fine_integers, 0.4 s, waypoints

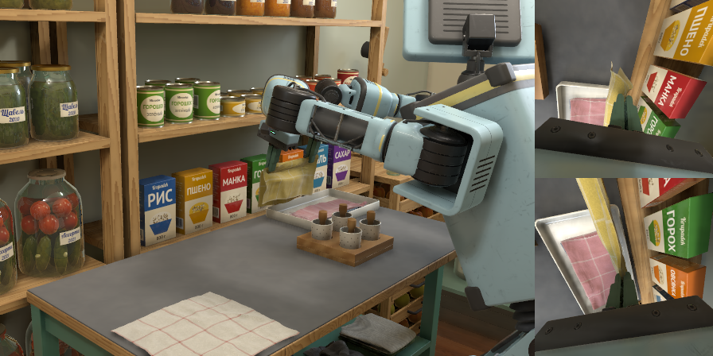R 650 -103 172, 26 1 -96, 96 1 26, 2. L 648 77 174, 26 0 -97, 97 0 26, 2. Base. Camera -477 1347 575, 65 -72 -25, -74 -67 3
64980,-10312,17154,20721,20894,2833,205,64813,7717,17399,20869,20785,2736,202,0,0,0

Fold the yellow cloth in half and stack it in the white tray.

65026,-10309,17122,20716,20885,2810,439,64860,7774,17362,20872,20790,2748,333,86,-5157,-13
